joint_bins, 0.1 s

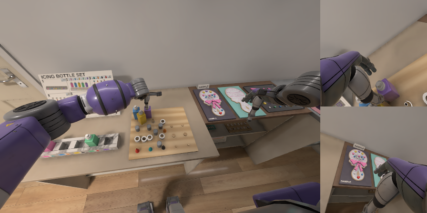R joints 110 104 -111 127 50 -64 62, 332 -450 1062, 0 0 -100, 88 -48 0, 96, tips 15 -12 123, 21 106 124, 4 106 125, -13 107 122. L joints 75 19 -86 85 34 -70 71, 533 0 962, 0 0 -100, -100 5 0, 59, tips 15 -10 124, 24 -84 126, 7 -84 126, -10 -40 66. Torso joints 537. Base. Camera 84 -12 1430, 65 -10 -75, -15 -99 0

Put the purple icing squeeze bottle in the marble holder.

128 128 128 128 128 128 128 255 128 128 128 128 128 128 128 128 128 128 128 128 124 126 127 123 124 132 129 157 128 128 128 128 128 128 128 128 128 128 128 128 128 128 128 128
